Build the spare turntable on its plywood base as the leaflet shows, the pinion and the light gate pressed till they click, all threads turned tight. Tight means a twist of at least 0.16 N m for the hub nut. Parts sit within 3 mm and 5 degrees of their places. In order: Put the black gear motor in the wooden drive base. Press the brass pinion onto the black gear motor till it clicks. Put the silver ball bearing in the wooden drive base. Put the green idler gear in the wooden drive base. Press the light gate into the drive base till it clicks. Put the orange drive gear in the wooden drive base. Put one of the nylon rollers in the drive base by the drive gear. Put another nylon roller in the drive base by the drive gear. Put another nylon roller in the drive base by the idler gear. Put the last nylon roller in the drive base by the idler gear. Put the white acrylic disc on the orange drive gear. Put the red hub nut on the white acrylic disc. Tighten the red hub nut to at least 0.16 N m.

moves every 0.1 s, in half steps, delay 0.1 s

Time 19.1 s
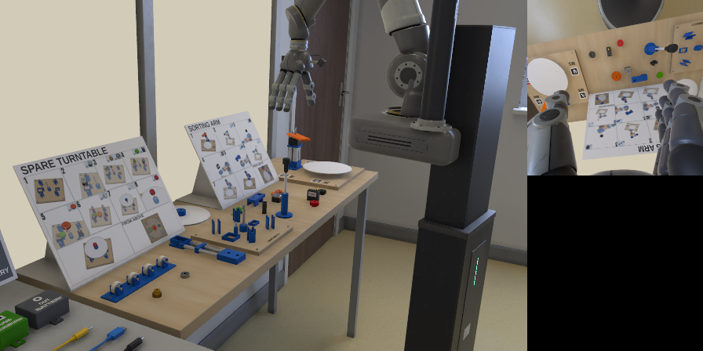C516 R530556682500600500436500423152t500408676i530590678m500590678r470590678e571434609

hold
Ri500503499r500503499
Ri500513494r500513494
Ri500520490r500520490
Ri500528483r500528483
Ri500521485r500521485
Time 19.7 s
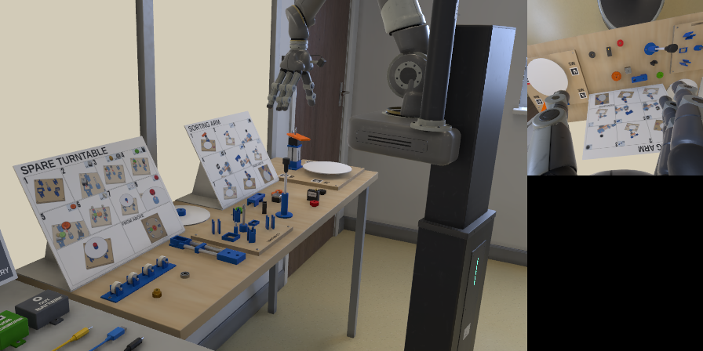C516 R530556682500600500436500423152t500408676i530611668m500590678r470611668e571434609

Ri500511491r500511491
Ri500505496r500505496
hold
Ri500505496r500505496
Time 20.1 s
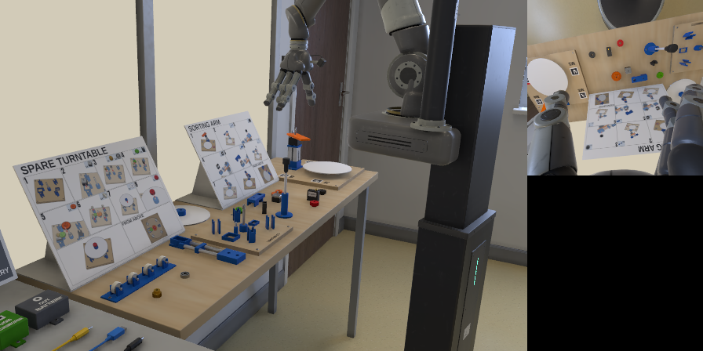C516 R530556682500600500436500423152t500407676i530620661m500590678r470620661e571434609

Ri500505496r500505496 B500500497
B500500490
B500500480
R502500502i500502498r500502498 B500500470
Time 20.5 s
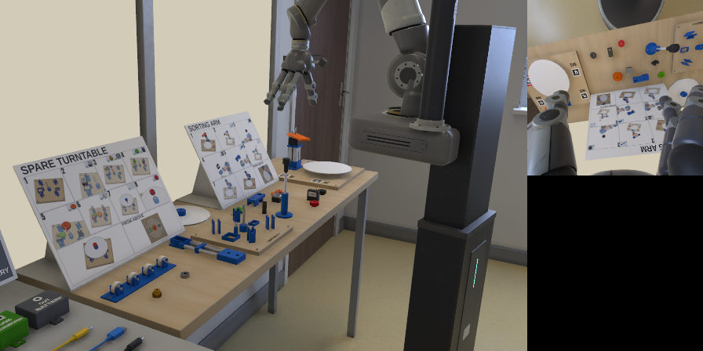C516 R533556684500600500434500425152t500407676i530623659m500590678r470623659e572434611

B500500460
B500500452
R502500500i500503497r500503497 B500500444
B500500437
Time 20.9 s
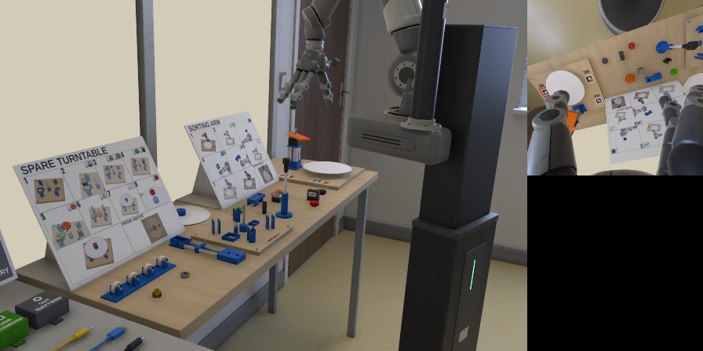C516 R549556695500600500424500435152t500407676i530622659m500590678r470622659e577434616

B500500432
B500500427
B500500423
R502500500 B500500422
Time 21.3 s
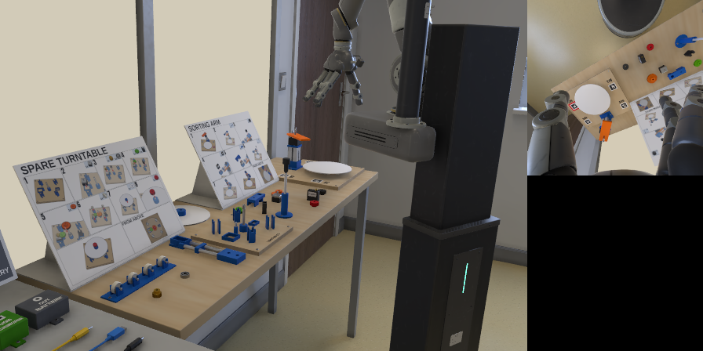C516 R573556705500600500413500451152t500407676i530622659m500590678r470622659e583434621

B500500421
B500500421
B500500423
B500500427
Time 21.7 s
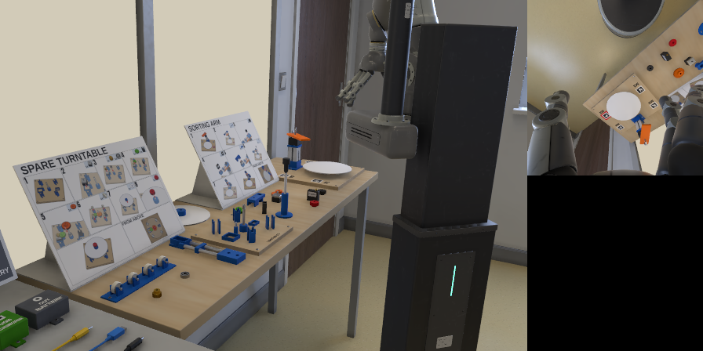C516 R609556710500600500403500476152t500407676i530622659m500590678r470622659e598434628

B500500431
B500500436
B500500443
B500500451
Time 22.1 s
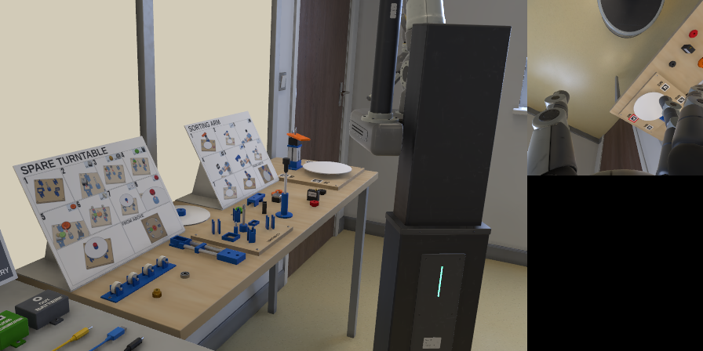C516 R635556708500600500400500496152t500407676i530622659m500590678r470622659e608434629

R498500500 B500500459
B500500469
B500500478
R498498502 B500500488
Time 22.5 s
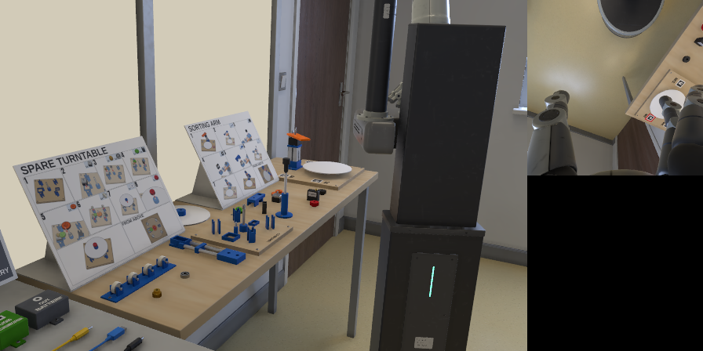C516 R647556705500600500400500505152t500407676i530622659m500590678r470622659e612434630

B497500496
R498500500 B486500500
B470500501
B457500501
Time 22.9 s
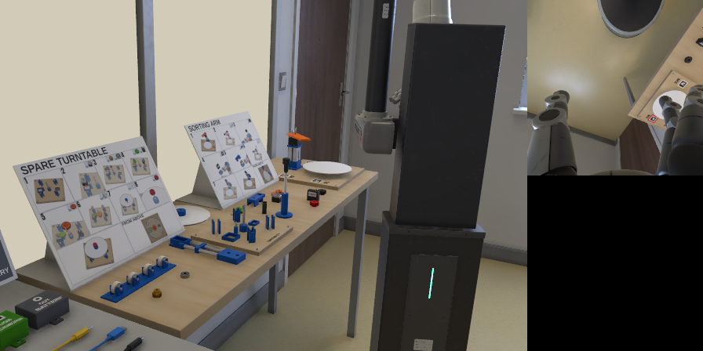C516 R648557702500600499400500507152t500407676i530622659m500590678r470622659e613434627

B451500501
B452500501
B459500501
B472500501
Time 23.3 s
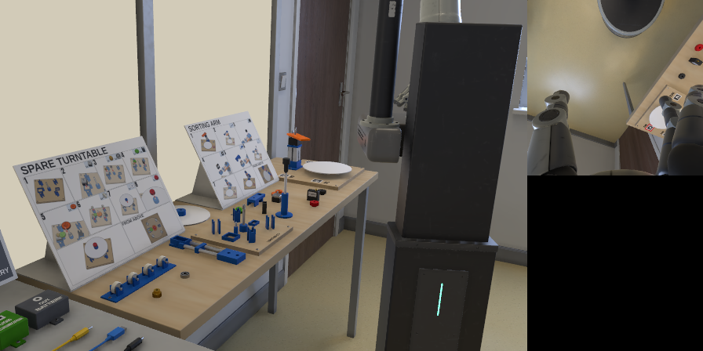C516 R647556680500600500400500506152t500407676i530622659m500590678r470622659e612434607

B487500501
B498500505
B501500514
B501500524
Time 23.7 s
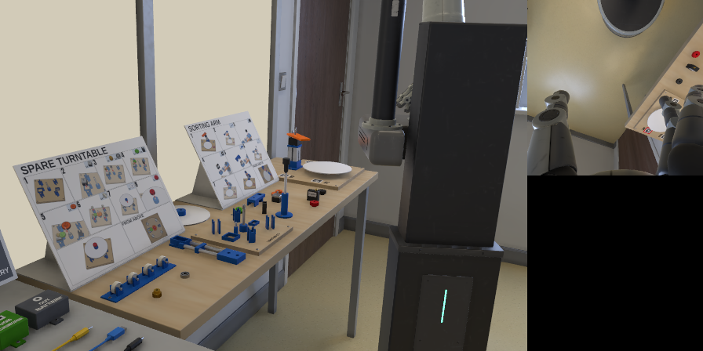C516 R644556677500600500400500504152t500407676i530622659m500590678r470622659e610434600

R496498498 B500500534
B500500543
B500500551
B500500559
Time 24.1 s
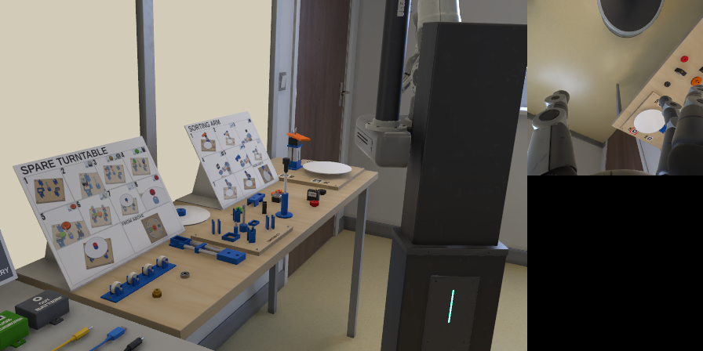C516 R627556680500600500400500492152t500407676i530622659m500590678r470622659e604434599

R498498498 B500500565
B500500570
B500500574
B500500577
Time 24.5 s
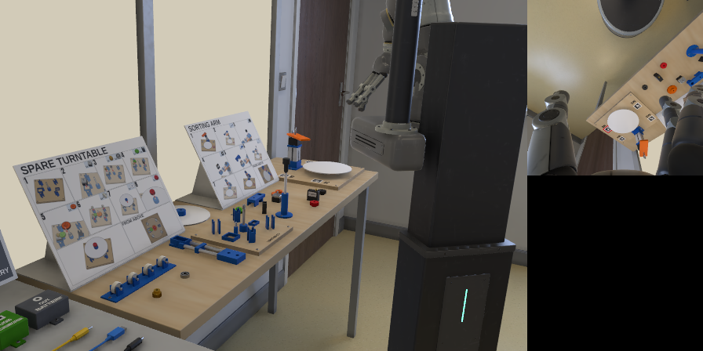C516 R602556680500600500404500474152t500407676i530622659m500590678r470622659e596434598

B500500579
B500500579
R500500500 B500500578
B500500576
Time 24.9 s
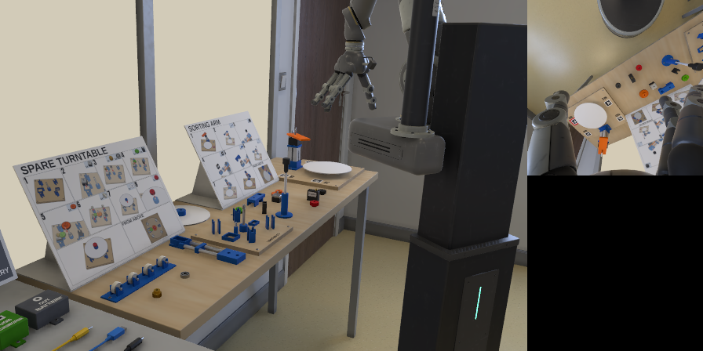C516 R567556674500600500414500449152t500407676i530622659m500590678r470622659e582434591

B500500572
B500500567
B500500561
B500500554
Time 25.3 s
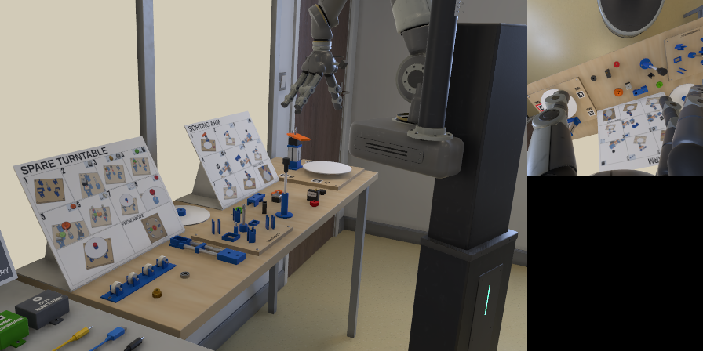C516 R542556662500600500427500432152t500407676i530622659m500590678r470622659e573434585

B500500546
R502500500 B500500537
B500500528
R502500502 B500500518
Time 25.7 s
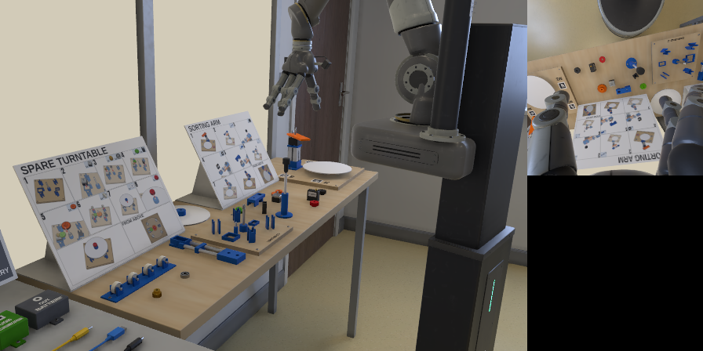C516 R529556653500600500435500424152t500407676i530622659m500590678r470622659e569434580

B500500508
R502500502
hold
hold
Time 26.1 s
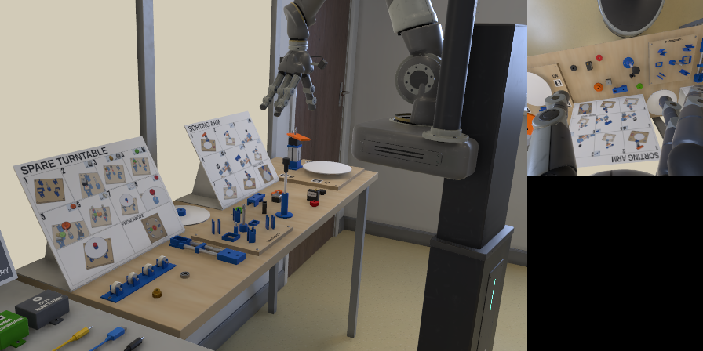C516 R528556652500600500436500423152t500407676i530622659m500590678r470622659e569434580

hold
R500506502500510500500t500507500i500503497m500494500r500503497
R498514504500520500500t500512500m500488500
R495524508498532498500t500511500m500489500
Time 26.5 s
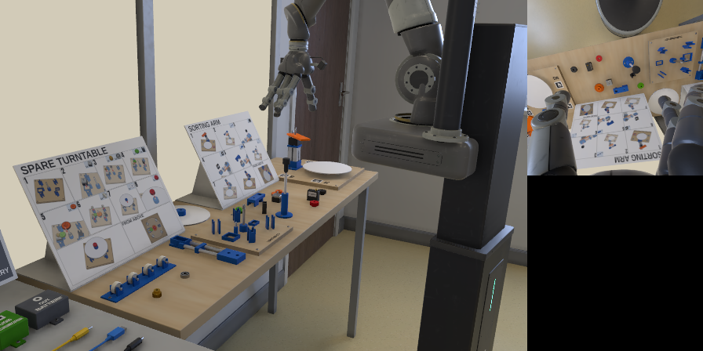C516 R528557653500600500431500428146t500414677i530622660m500583679r470622660e567434580

R495532512498542498500t500509499i500503497m500490499r500503497
R495542514498550500500t500507499m500490499
R493548515498556500500t500507500m500489500
R492556517498560500500t500507500m500488500
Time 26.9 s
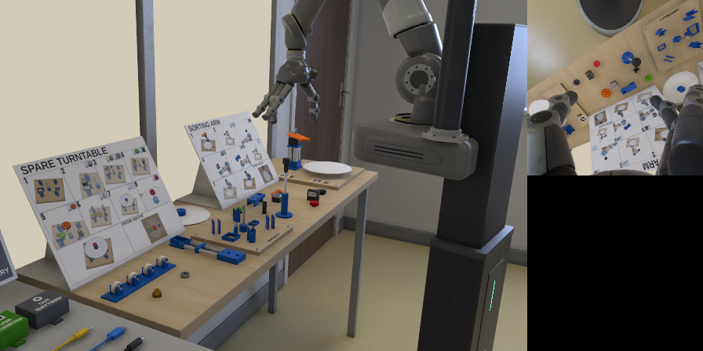C516 R527565655501600498411500454125t500423676i530621660m500571678r470621660e562437583

R490562519498562500500t500507500m500487500
R490562519498566500500t500507500m500488500e446540525
R492562519498570500500t500508499m500488500e446544523
R492562517498574502500t500508499m500488500e452544526
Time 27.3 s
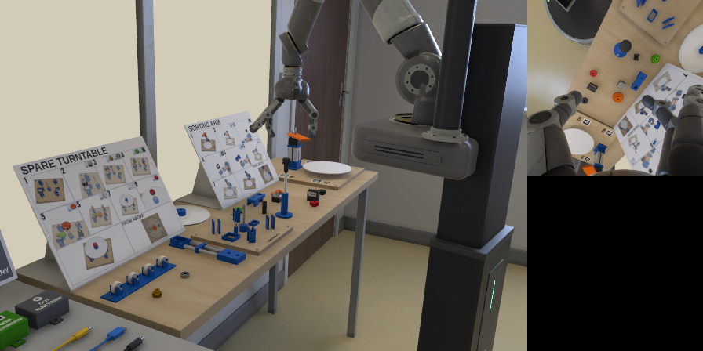C516 R524580660500600495400501510100t500432676i530621660m500555678r470621660e547448591

R492562519498574502500t500509500m500488500e456544526
R492562519498574504500t500509500m500488500e458546524
R492564519498576504500t500510500m500488500
R492562519498576504500t500510500m500488500
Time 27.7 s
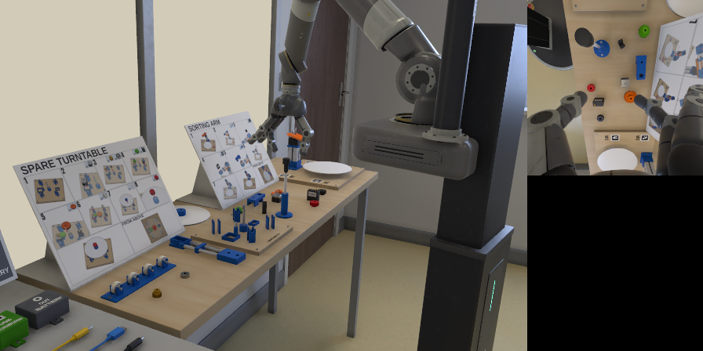C516 R522594664496600493423501563075t500442676i530621660m500540678r470621660e537459596

R492562519500574504500t500510500m500490500
R492562519500572504500t500512500m500495500
R492562517500570504500t500512500m500496500
R492562517502568504500t500512500m500498500e467552511
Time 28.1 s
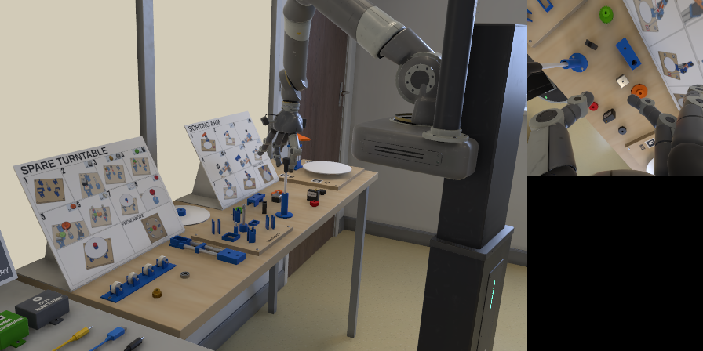C516 R520608668491599496468501595054t500454676i530621661m500531678r470621660e529470601

R493562515502564504500t500512500e467552507
R493556511502560504500t500502499m500495499e473546506
R495548510504556504500t500508498i500501499m500485496r500501499e478538500
R497538506504548504500t500502500i500504496m500499500r500504496e480530496
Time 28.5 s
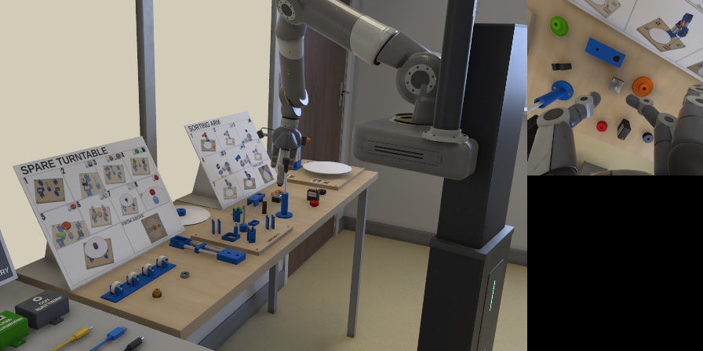C516 R519621671488599501515500599039t500463675i530620661m500525677r470620661e523481602

R500528500502542502500t500508499i500502498m500494498r500502498
R500518500502530502500t500502501i500505496m500509502r500505496
R498512500502516502500
Rt500500501m500507502
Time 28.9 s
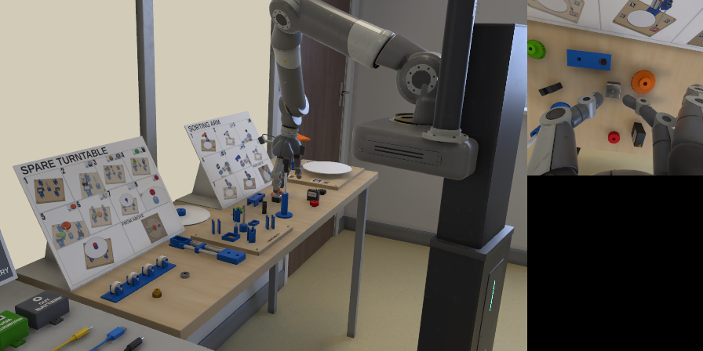C516 R519626672487599505538500592037t500468676i530621660m500527677r470621660e520485601

Ri500504496r500504496
hold
hold
Ri500504496r500504496
Ri500503497r500503497
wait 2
R502508496
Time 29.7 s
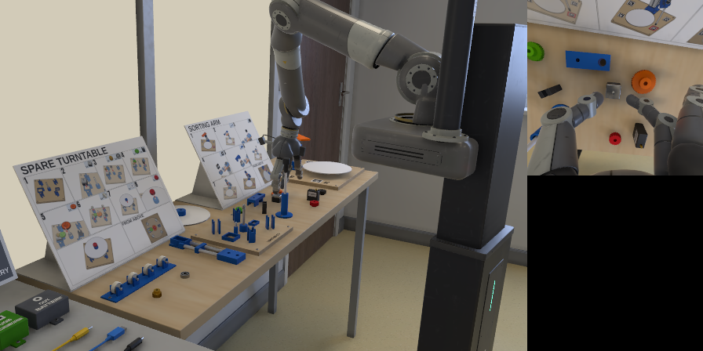C516 R519626672487599505538500592039t500468676i530621661m500530678r470621660e520485601

R503516494500502500500i500503497r500503497
R501522494
R500524496
R500524498i500503497r500503497
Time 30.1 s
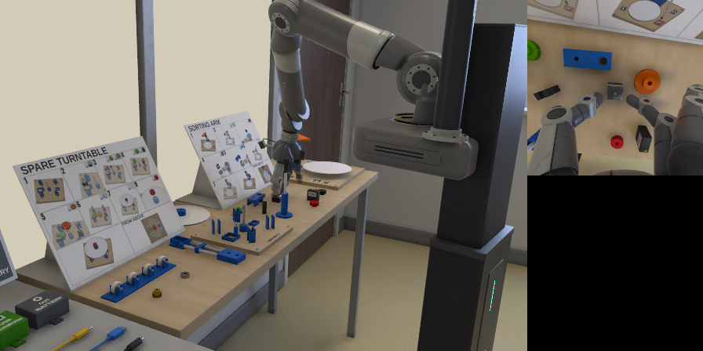C516 R519630670487599505539500592039t500468676i530620662m500530678r470620661e519488602

R500520500
R500514500i500503497r500503497
R500508500i500506495r500503497
Rr500503497
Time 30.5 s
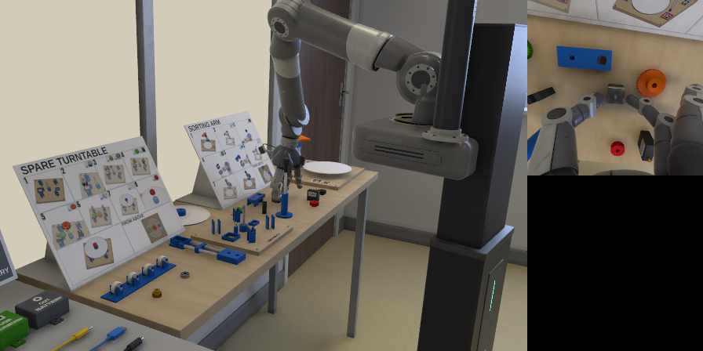C516 R519634670487599505539500592039t500468676i530619662m500530678r470618663e519490603

Ri500505496r500503497
Ri500503497
Rt500505500m500495500r500508493
Rr500509492
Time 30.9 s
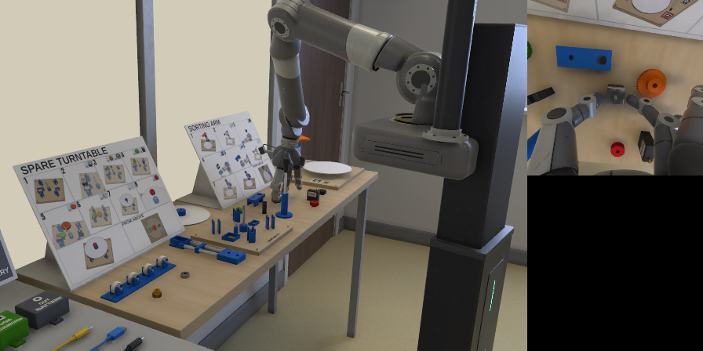C516 R519634670487599506539500592037t500469676i530624658m500529678r470616664e519490603

Rt500505500m500495500
Rt500505500m500495500
Rt500505500m500495500
Rt500501500m500499500
Rt500508497i500497503m500488495r500503497
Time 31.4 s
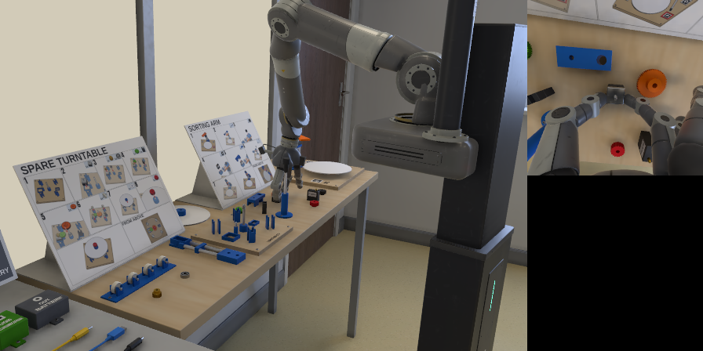C516 R519634670487599506539500592027t500474676i530625657m500524679r470620661e519490603

Rt500515494i500493506m500476490r500499500
Rt500521491i500493506m500468485r500496503
R500500500t500520492i500492506m500469486r500494504
Rt500520492i500492506r500496503
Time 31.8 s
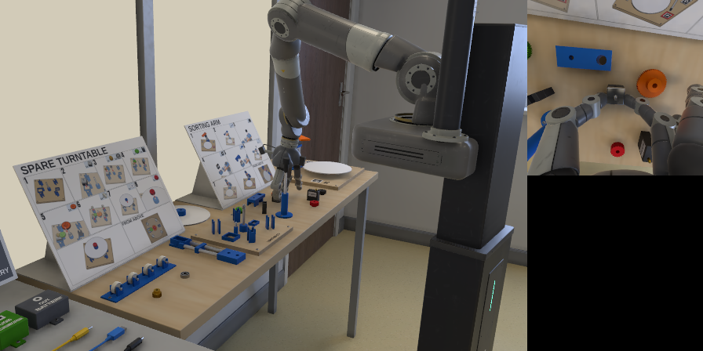C516 R519634670487599506539500592024t500476675i530618662m500522678r470613666e519490603

Ri500492506r500498501
Ri500492505r500500499
Ri500492505r500501499
Ri500492505r500503498
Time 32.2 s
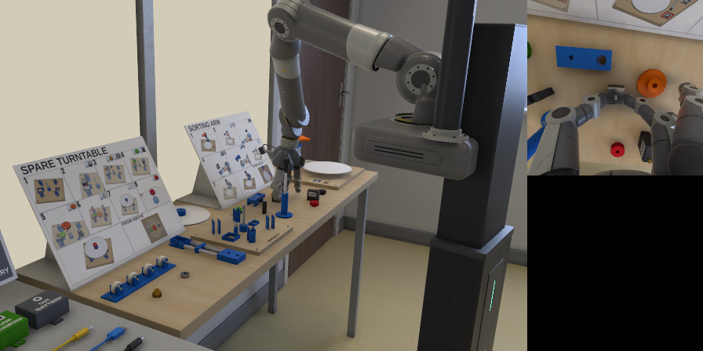C516 R519634670487599506539500592024t500476675i530608669m500523678r470604673e519490603

R500498500i500492505
R500492500
R500484500
R500476500
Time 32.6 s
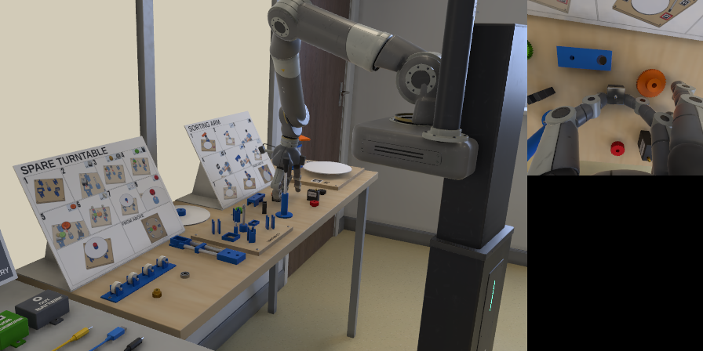C516 R519633670487599506539500592024t500476675i530600675m500523678r470605672e519490603

R498468498
R494460495
R483452486500506500500
R466444475500514500500e485472442
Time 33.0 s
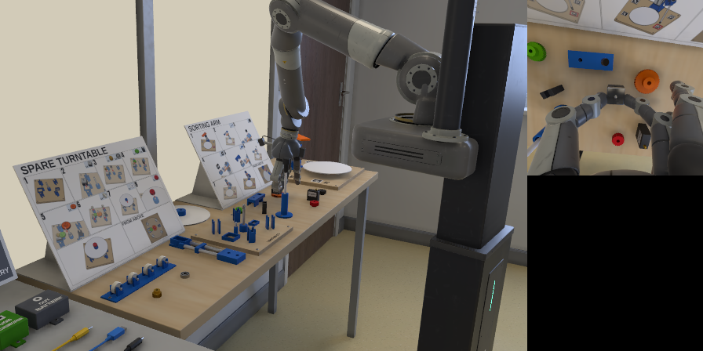C516 R518625670487599506540500592024t500476675i530599675m500523678r470605672e520484600

R443444459498522498500
R425450445498532498500
R409456436500542498500
R406464427498548498500
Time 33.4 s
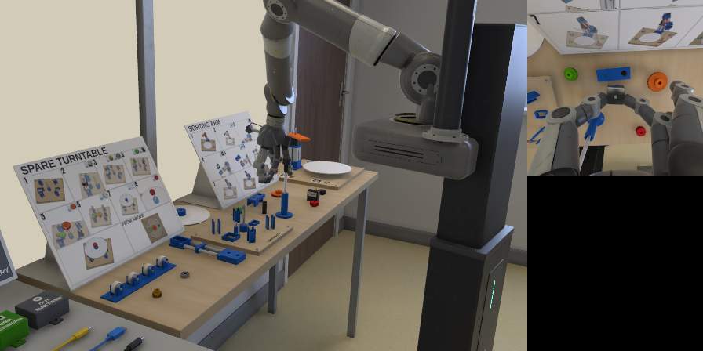C516 R502612658490599508561500579024t500476675i530599675m500523678r470605672e514479578

R411470418498552498500e471520379
R418474408498554500500e479524376
R431476399498556500500
R445478391498558500500
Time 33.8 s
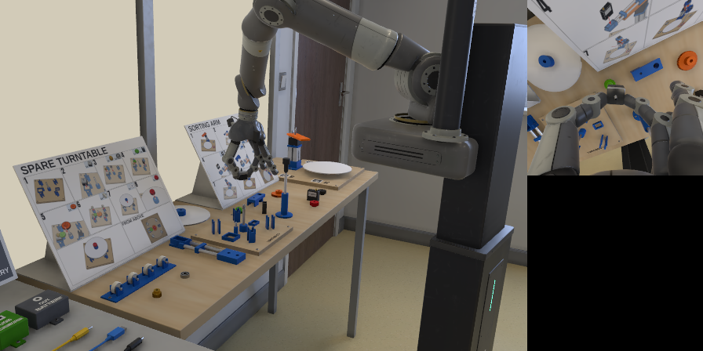C516 R486607640494599510585500552024t500476675i530599675m500523678r470605672e510482557

R460484384498560500500
R473490379498560500500
R485498378498558500500e525530382
R493506379498556500500
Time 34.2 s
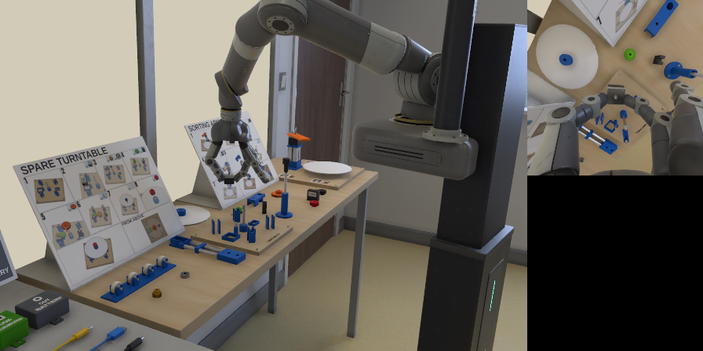C516 R478604611499599511600501503024t500476675i530599675m500523678r470605672e514488524

R503518380498552500500
R512532383498548498500
R517542399498542500500
R515550419498536500500
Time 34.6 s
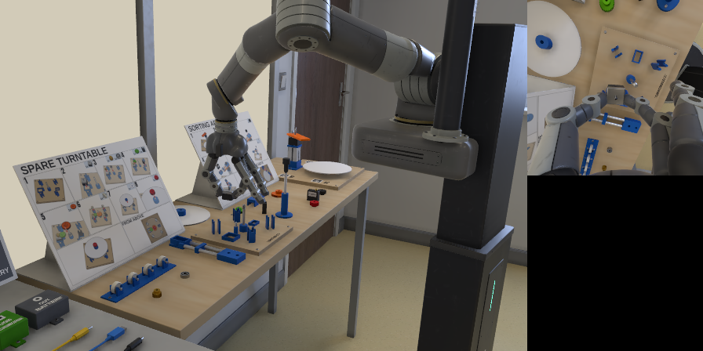C516 R480610586503599510594501467024t500476675i530599675m500523678r470605672e523497503

R513552443498526500500
R507550466498514500500
R506540482
R503526494e499524494
